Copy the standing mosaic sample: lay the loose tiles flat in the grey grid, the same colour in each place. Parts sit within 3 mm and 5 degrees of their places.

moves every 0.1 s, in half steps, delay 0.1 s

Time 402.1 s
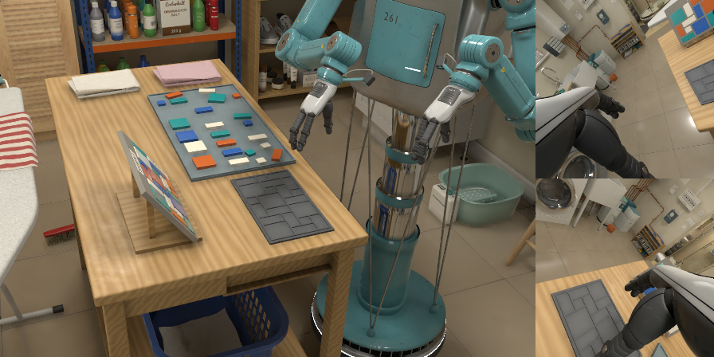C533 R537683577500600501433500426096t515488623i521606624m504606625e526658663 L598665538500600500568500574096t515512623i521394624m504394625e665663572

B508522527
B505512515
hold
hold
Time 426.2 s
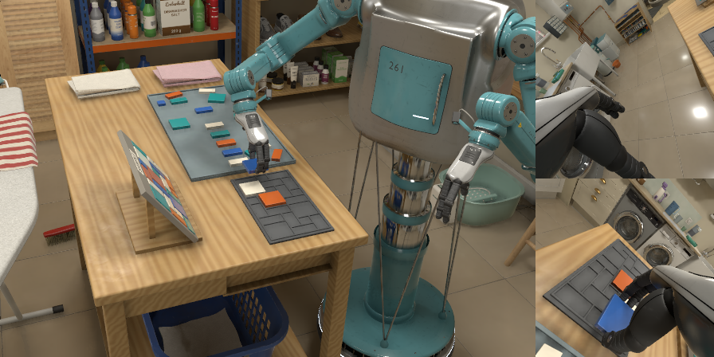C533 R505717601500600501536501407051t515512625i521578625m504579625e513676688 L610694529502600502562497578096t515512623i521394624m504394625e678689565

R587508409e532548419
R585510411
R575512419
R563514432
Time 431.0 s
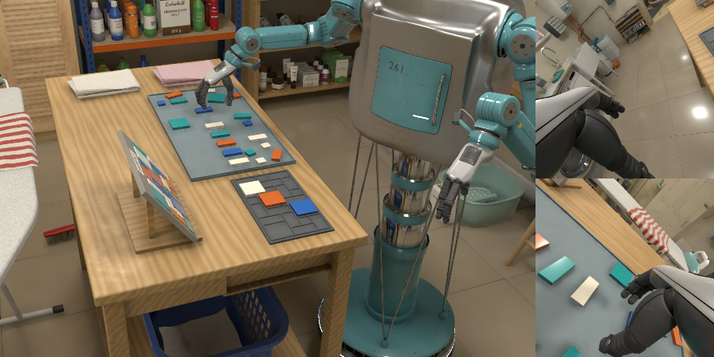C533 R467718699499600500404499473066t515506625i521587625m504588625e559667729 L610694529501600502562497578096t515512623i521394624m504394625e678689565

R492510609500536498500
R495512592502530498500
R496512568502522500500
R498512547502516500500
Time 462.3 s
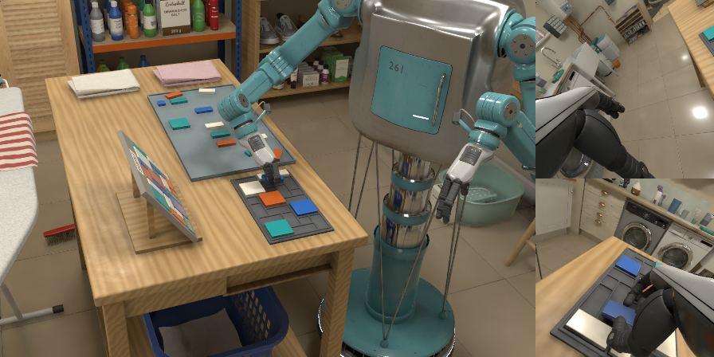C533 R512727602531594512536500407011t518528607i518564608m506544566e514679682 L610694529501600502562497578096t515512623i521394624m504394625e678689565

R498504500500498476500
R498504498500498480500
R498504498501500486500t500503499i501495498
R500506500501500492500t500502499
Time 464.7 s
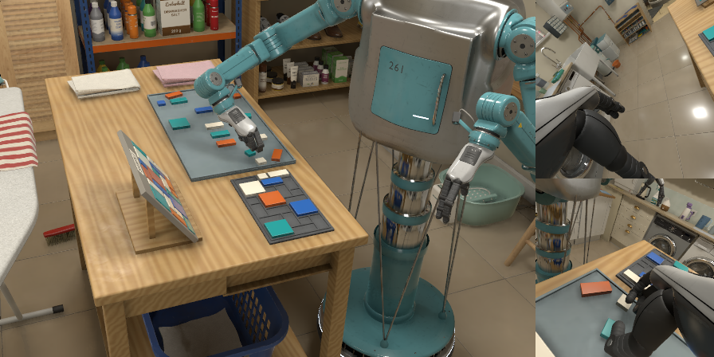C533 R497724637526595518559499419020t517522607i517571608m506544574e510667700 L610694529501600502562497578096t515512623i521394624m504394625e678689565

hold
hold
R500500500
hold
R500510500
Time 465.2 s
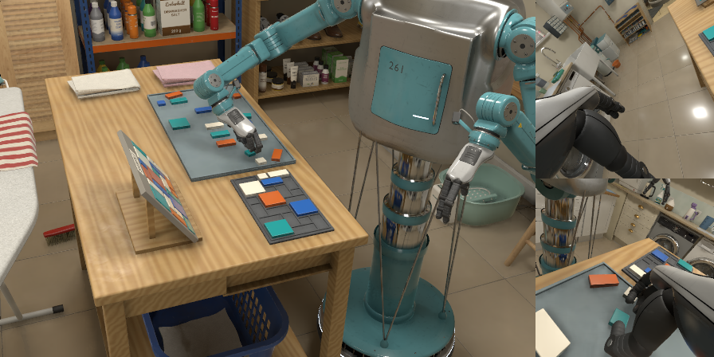C533 R496726640525595518560500420020t517522607i517571608m506544574e511667701 L610694529502600502562497578096t515512623i521394624m504394625e678689565

R500524500
R500526498t500506500i500494500
R500516498
R500506500i501494500
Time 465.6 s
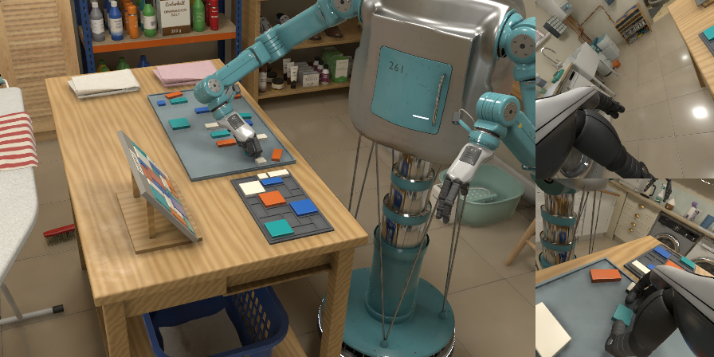C533 R496730639525595518560500420015t517525607i517568608m506544574e511668700 L610694529502600502562497578096t515512623i521394624m504394625e678689565

R500502500i501494499
Rt500498499i500499499
Rt500499499i500498499
Rt500502498i501496498m500500497
Rt500505498i501495497
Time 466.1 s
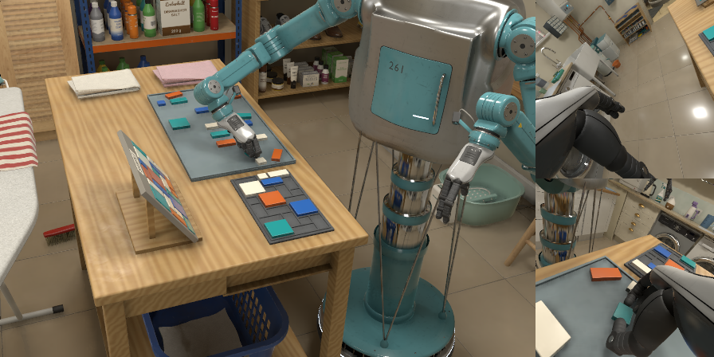C533 R496731639525595518560500420013t517526606i518564608m506544574e511669699 L610694529501600502562497578096t515512623i521394624m504394625e678689565

R500492500m500500497
R500476500t500506498i501493498m500500497
R503466493m500500497
R507468480500502500500m500500497
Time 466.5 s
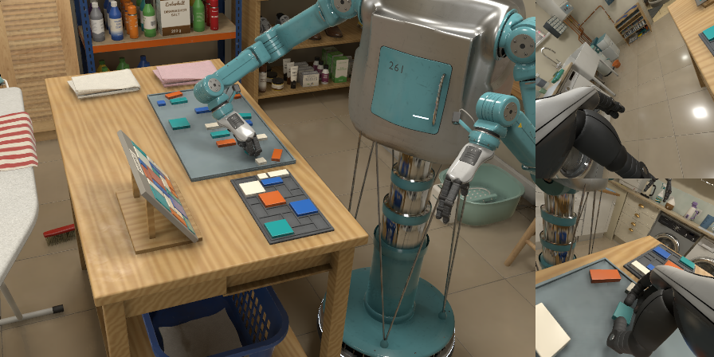C533 R496728639525595518560500420011t517528606i518564608m506544570e511668700 L610694529502600502562497578096t515512623i521394624m504394625e678689565

R513472459500508500500m500500497
R520476433500512500500
R529482413500514498500i501492496m500500497
R533488401500518498500
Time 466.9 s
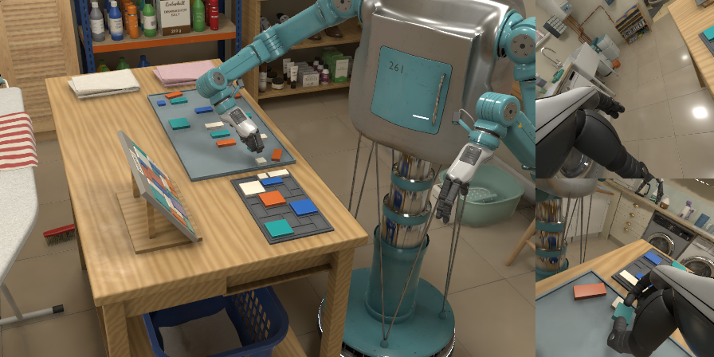C533 R499722631525595517556500417010t517528607i518564609m506544566e510668698 L610694529502600502562497578096t515512623i521394624m504394625e678689565

R534496394500520500500
R535504392500518500500m500501498
R532510399498516500500
R529518413498516500500
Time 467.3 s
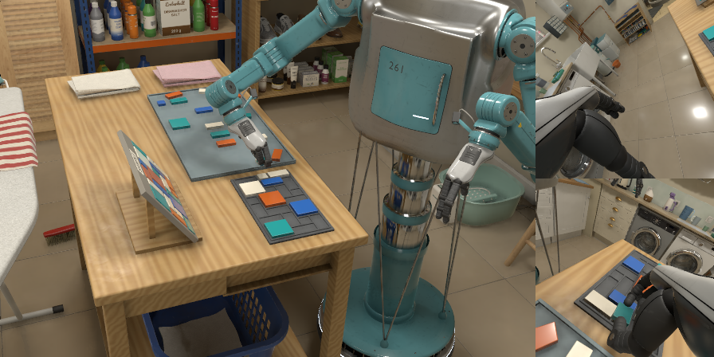C533 R506721609528595515545500411010t517528607i517564608m506544564e510675685 L610694529502600502562497578096t515512623i521394624m504394625e678689565

R523522435498514500500
R514526457
R508522476500504500500
hold
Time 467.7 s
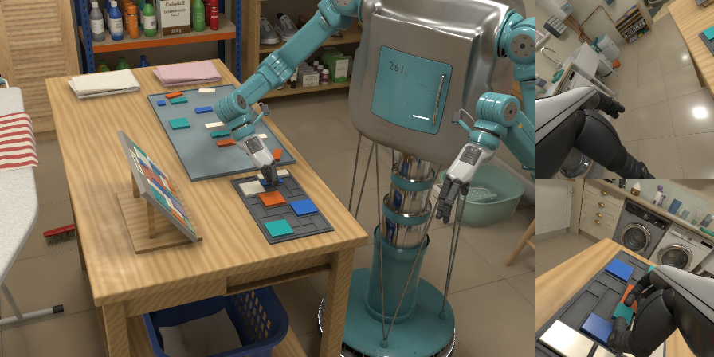C533 R511726594529595512537500407011t517528607i517564608m506545563e513680675 L610694529502600502562497578096t515512623i521394624m504394625e678689565

hold
hold
hold
R498504500500500502500
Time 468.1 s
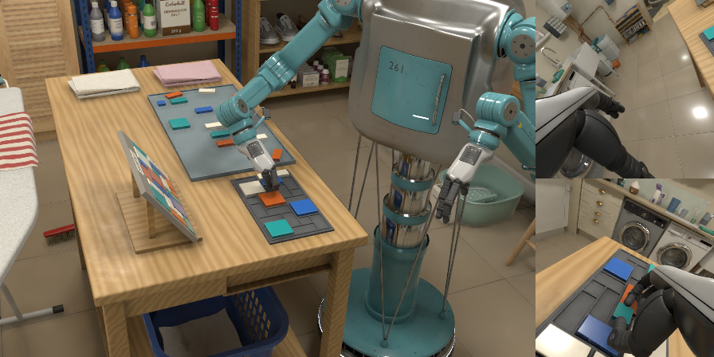C533 R511727593529595511536500407011t517528607i517564608m506545563e514680674 L610694529502600502562497578096t515512623i521394624m504394625e678689565

R496506501
R498508500500500502500
R500508500t500503498i501494497
R500508500t500501499i500498499
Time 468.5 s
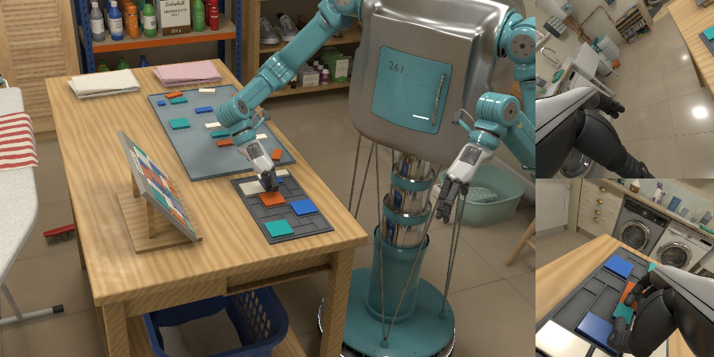C533 R511728593528595512536501407011t518528607i517564608m506545563e514680674 L610694529502600502562497578096t515512623i521394624m504394625e678689565

R500506500t500499500i500501500
Rt500498500
Rt500497500i500502500
Ri500502500
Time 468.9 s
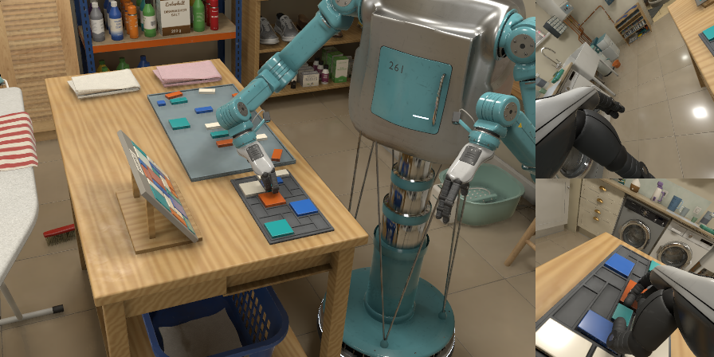C533 R511729593528595512536501407013t518527607i517565608m506545563e514681674 L610694529502600502562497578096t515512623i521394624m504394625e678689565

R500498500t499500500
R500488500t500501500
R498478502t499499500i499504500m500499504
R491474516t499497500i499505500m500499506
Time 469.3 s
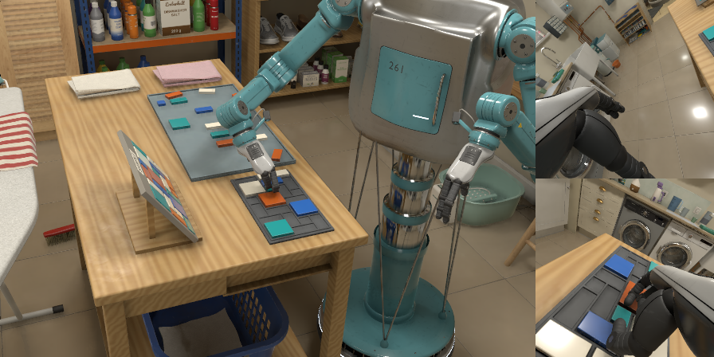C533 R511728593528595512536501407014t517526607i517567608m506545563e514680674 L610694529502600502562497578096t515512623i521394624m504394625e678689565

R482476534t500497500i500504499m500500506
R468478561m500500506
R458482583m500500506
R449486599
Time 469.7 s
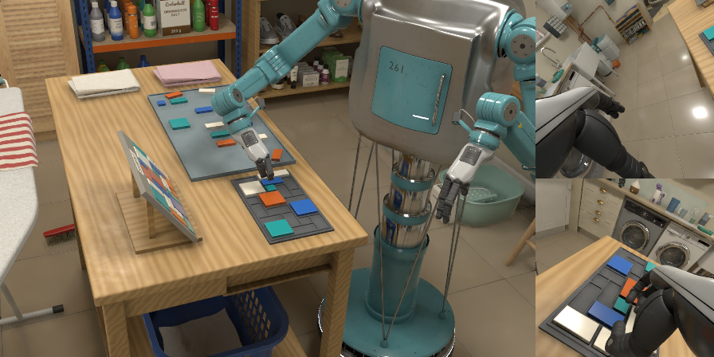C533 R506723603528595511536501407019t517523607i517571608m506544571e512678681 L610694529501600502562497578096t515512623i521394624m504394625e678689565

R444490608
R441494612
R441498612
R441500612
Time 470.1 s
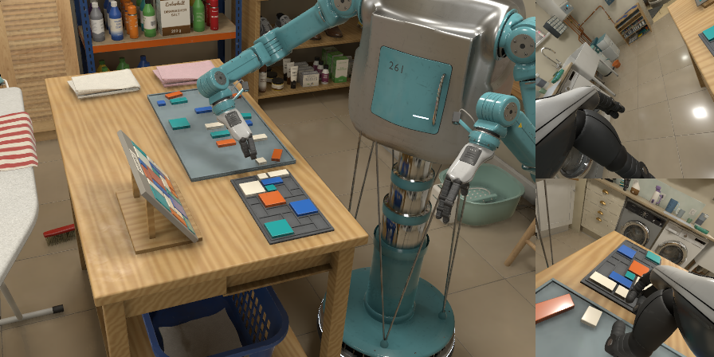C533 R494721626528595511536500407019t517523607i517571607m506544574e510670696 L610694529501600502562497578096t515512623i521394624m504394625e678689565

R441504612
R443508612
R443510608
R449512597502500498500
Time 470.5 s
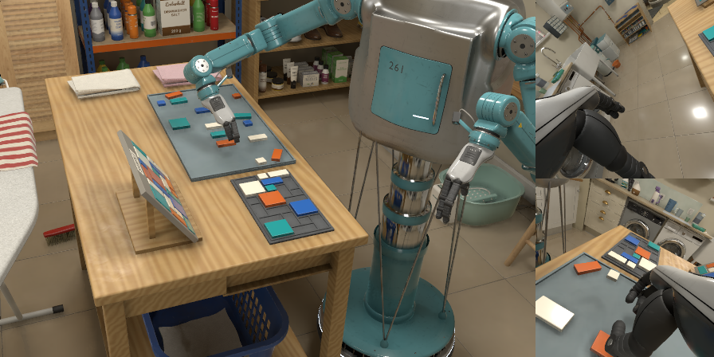C533 R482722649528595511536500407019t517523607i517571607m506544574e511662706 L610694529501600502562497578096t515512623i521394624m504394625e678689565

R458516583
R468518561
R479520540
R491514518
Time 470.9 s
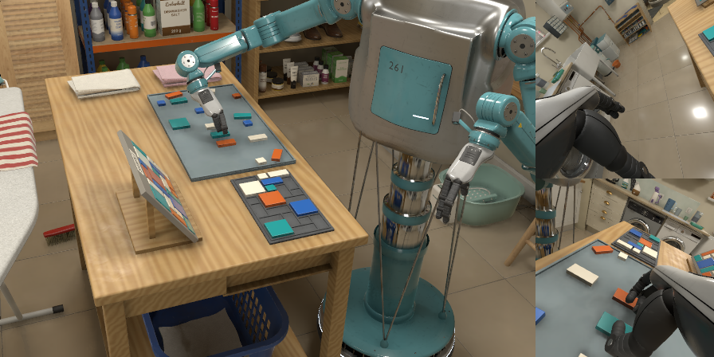C533 R473725665529595510536499407019t517523607i517571607m506544574e509660707 L610694529501600502562497578096t515512623i521394624m504394625e678689565

R497506505
hold
R500500500
hold
R500508500
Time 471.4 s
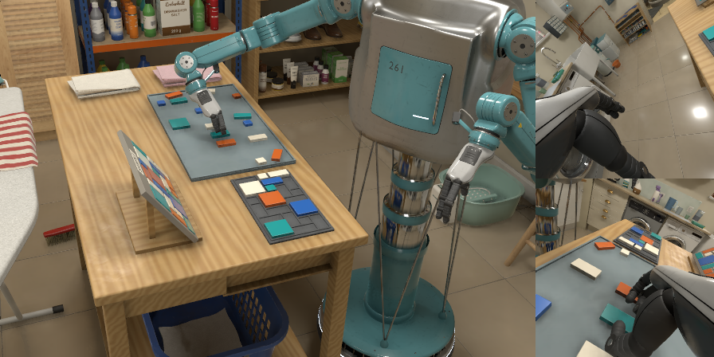C533 R473726667529595511536500407019t517523607i517571607m506544574e509660706 L610694529502600502562497578096t515512623i521394624m504394625e678689565

R500524500
R500528500500502500500t500505500i500495500
R500518498
Ri500495500
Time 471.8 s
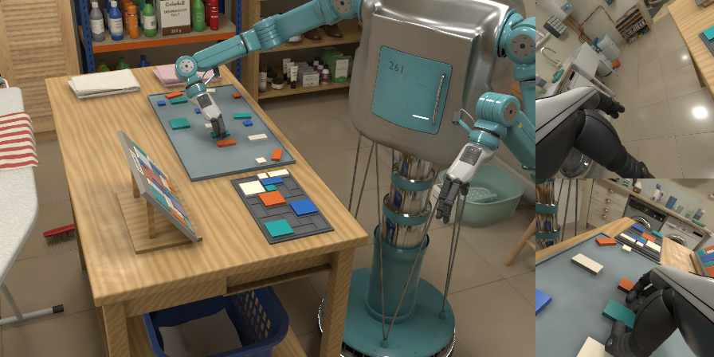C533 R473730667529595511536500407018t517524607i517570607m506544574e509662704 L610694529502600502562497578096t515512623i521394624m504394625e678689565

Rt500502500i501495500
Rt500498500i501495500
Ri500499500
Rt500500499i500499499m500500499
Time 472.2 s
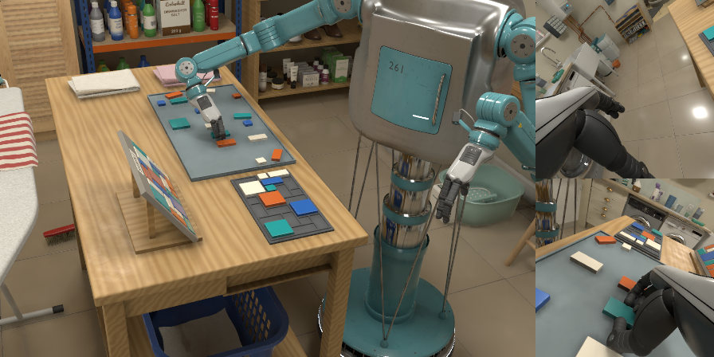C533 R472730666529595511535500406011t517528607i518564608m506544574e509662704 L610694529502600502562497578096t515512623i521394624m504394625e678689565

Rt500504498i500497498m500500497
R500492502t500505498i501495498
R500478500m500500497
R502468491t500506498i501493497m500500497
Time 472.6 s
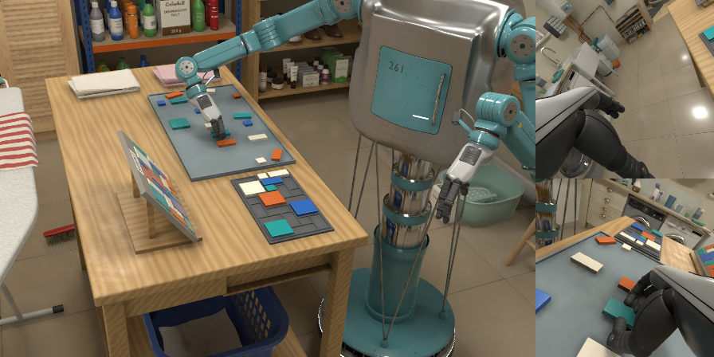C533 R473729667529595511535500406011t518528606i518564608m507544571e509662704 L609694529502600502562497578096t515512623i521394624m504394625e678689565

R508468476i501492497m500500497
R516472454m500500497
R525476426
R533482404m500500497
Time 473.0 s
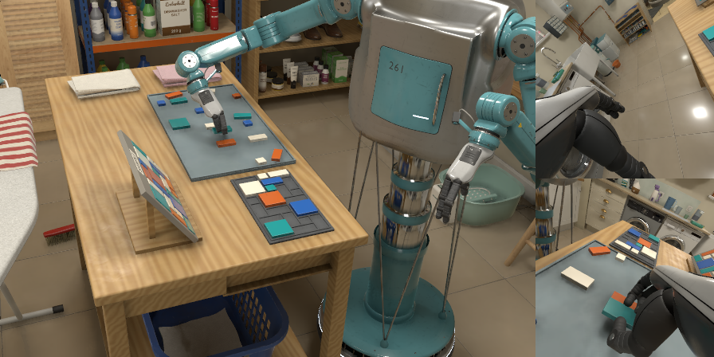C533 R475723660529595511535500406011t518528607i518564608m507544567e509660707 L610694529502600502562497578096t515512623i521394624m504394625e678689565

R537488392
R540492385498500500500m500500497
R542496383
R542502383
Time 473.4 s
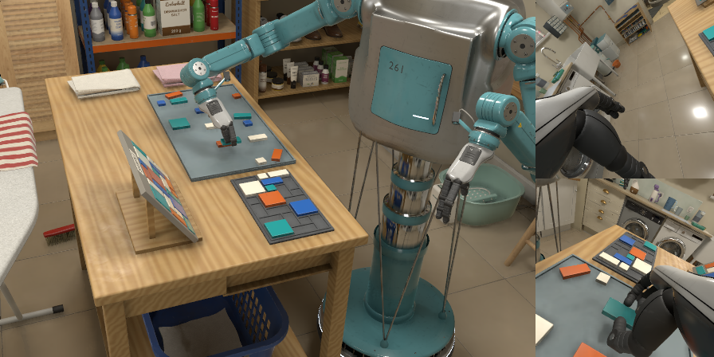C533 R483721637529595512536501407011t518528607i518564608m507544564e509665701 L610694529502600502562497578096t515512623i521394624m504394625e678689565

R540508383m500501499
R537512392
R532516407498498500500
R525520428
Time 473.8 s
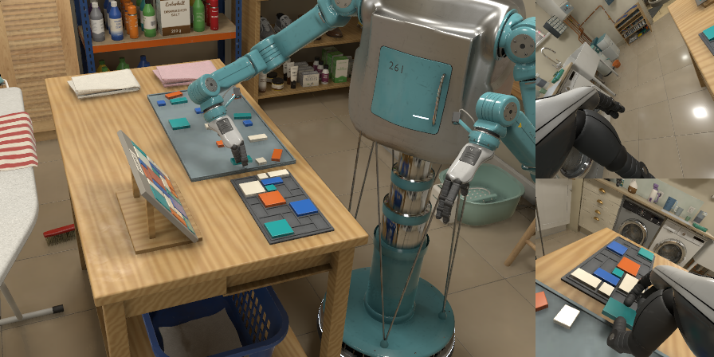C533 R491723613529595511536500407011t518528607i518564608m507545563e508672687 L610694529502600502562497578096t515512623i521394624m504394625e678689565

R517524450
R511520472
R504510489
hold
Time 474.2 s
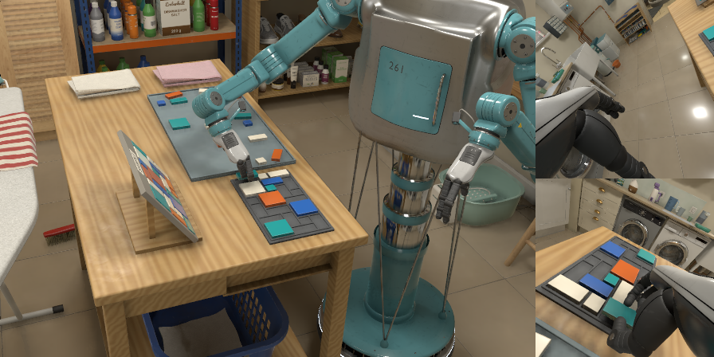C533 R495727603529595511537500407011t518528607i518564608m507545563e509676677 L610694529502600502562497578096t515512623i521394624m504394625e678689565

hold
hold
R498502500500502498500
R498506500499502496500
R498508498499502496500
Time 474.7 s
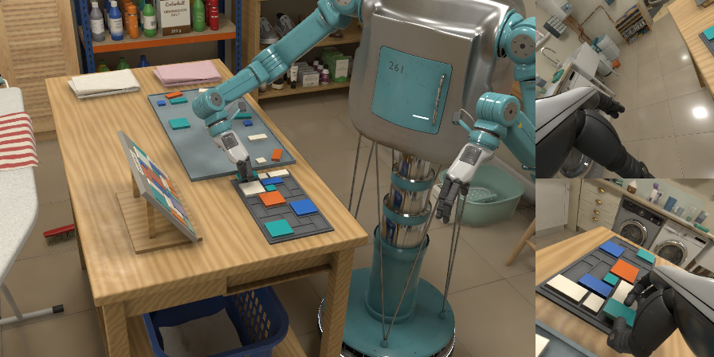C533 R494728603530595511536499407011t518528607i518564608m507545563e509676677 L610694529502600502562497578096t515512623i521394624m504394625e678689565

R498508500t500504498i501494498
R500508500t500501499i500498499
Rt500499500i500501500
R500504500t500498500
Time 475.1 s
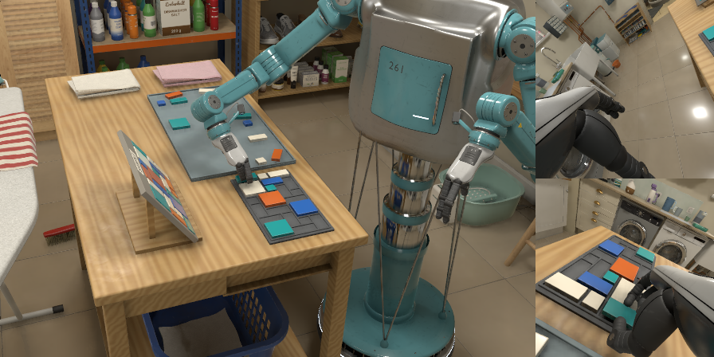C533 R494729603531595510535499406011t518528607i518564608m507545563e509676676 L610694529502600502562497578096t515512623i521394624m504394625e678689565

R500502500t500497500i500502500
Rt500499500i500503500m500499504
R500498500m500499506
R500488500m500500506
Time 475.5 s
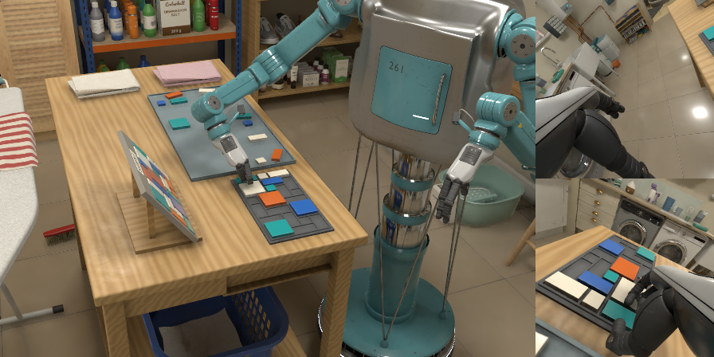C533 R494729603531595510535499406014t518526607i518567608m507544565e510676676 L610694529502600502562497578096t515512623i521394624m504394625e678689565

R502478502500498500500t499498500i499503500m500500506
R506472509500492500500t499496500i499504500m500500505
R512474520500482500500
R520478533500470500500m500500502
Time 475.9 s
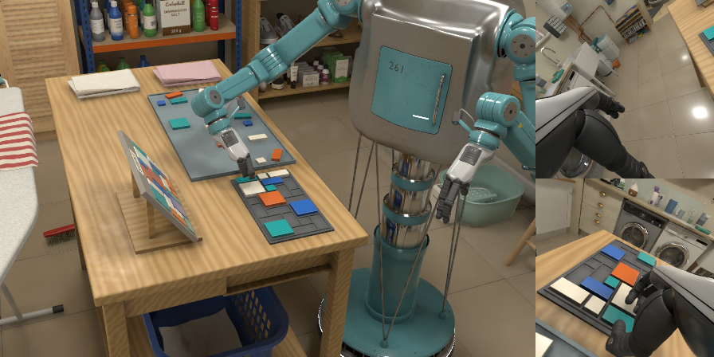C533 R495725605530595511539499408018t517523607i517570608m507544573e509675677 L610694529501600502562497578096t515512623i521394624m504394625e678689565

R530482543500460500500
R534486553500452500500
R539490558500448500500
R540496562500446500500
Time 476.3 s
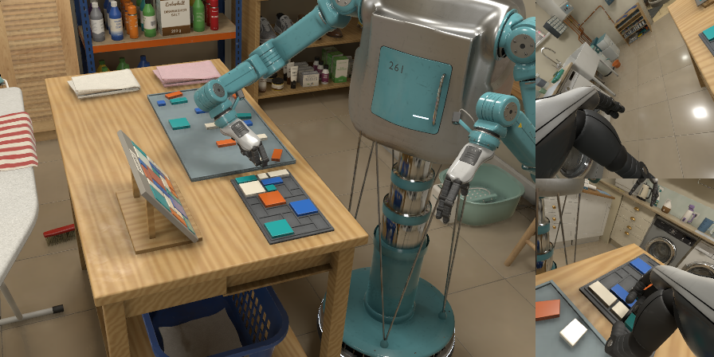C533 R501721615525595520565499424020t517522607i517571608m507544574e507673681 L610694529501600502562497578096t515512623i521394624m504394625e678689565

R540500562500446502500
R540504562502444502500
R539508560502446500500
R536512552500452500500e491482520
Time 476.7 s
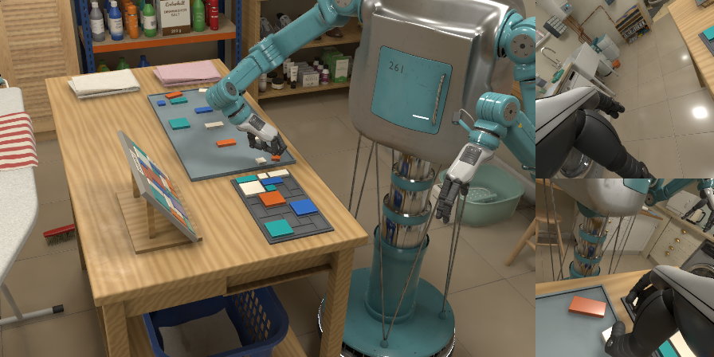C533 R509721628514595528590500456020t517522607i517571608m507544574e507671686 L610694529501600502562497578096t515512623i521394624m504394625e678689565

R531516545500460500500e489480518
R523520534502470500500
R515522524502480500500
R508514511500490500500
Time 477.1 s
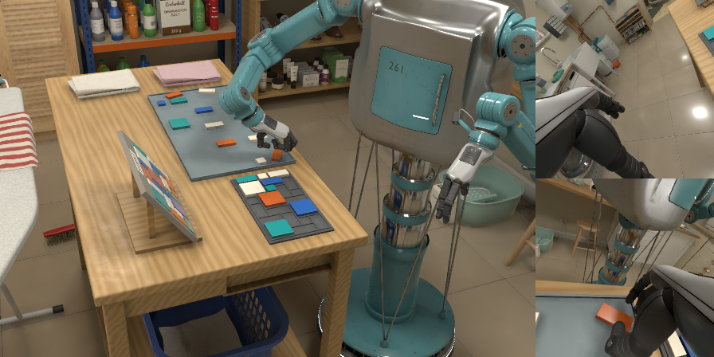C533 R515725637506595530598500481020t517522607i517571608m507544574e506668690 L610694529502600502562497578096t515512623i521394624m504394625e678689565

R503504504
R500500500
hold
hold
R500516500
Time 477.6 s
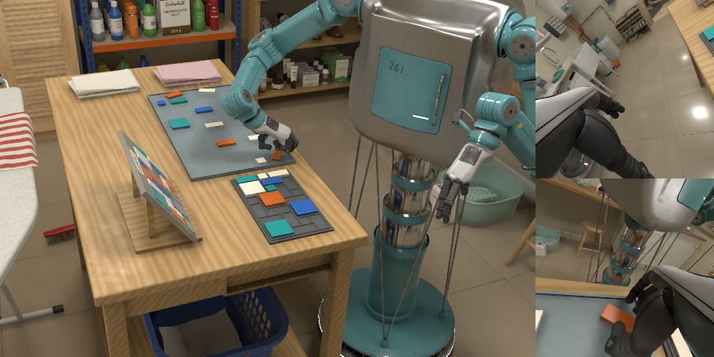C533 R515726638505595530599500483020t517522607i517571608m507544574e506669690 L610694529501600502562497578096t515512623i521394624m504394625e678689565

R500528500t500503500i500497500
R500524500t501505500i501494500
R500510500500502500500
R500504500i501494500
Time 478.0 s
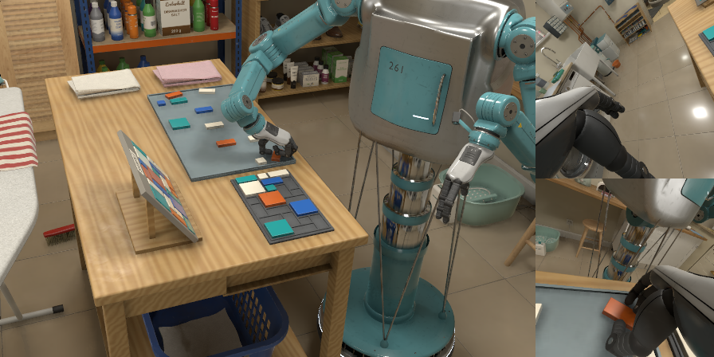C533 R515730638505595530599500483015t517526607i517567608m507544574e507670689 L610694529502600502562497578096t515512623i521394624m504394625e678689565

R500500500500500500500t500502500i501494500
R500500500t500501500i500499500
Rt499500499i500498498
Rt500503498i501496497m500500497
